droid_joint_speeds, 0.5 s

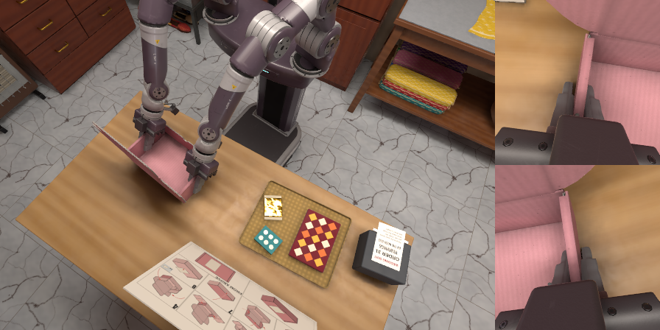R joints -12 38 30 88 -140 12 149, 573 -112 828, 55 -2 -83, 0 -100 3, 14. L joints -11 20 73 48 -55 10 60, 583 124 829, 56 4 -83, -2 -100 -6, 15. Torso joints 673. Base. Camera 725 433 1656, -34 -24 -91, -61 79 1

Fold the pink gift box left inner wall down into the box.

[0.00, 0.00, 0.00, 0.00, 0.00, 0.00, 0.00, 0.90, 0.01, 0.00, 0.03, -0.03, -0.02, -0.03, 0.03, 0.86, 0.000, 0.000, 0.000, 0.000]
